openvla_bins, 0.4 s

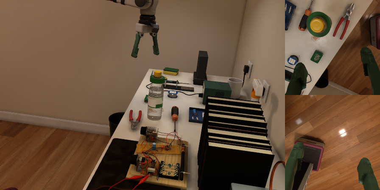R -544 130 371, -6 92 38, -82 17 -55, 100. L 13 -175 1105, -5 92 38, -81 18 -56, 100. Camera 537, 6 -92 -38

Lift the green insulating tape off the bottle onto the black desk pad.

128 128 128 128 128 128 255 145 141 116 113 88 89 255
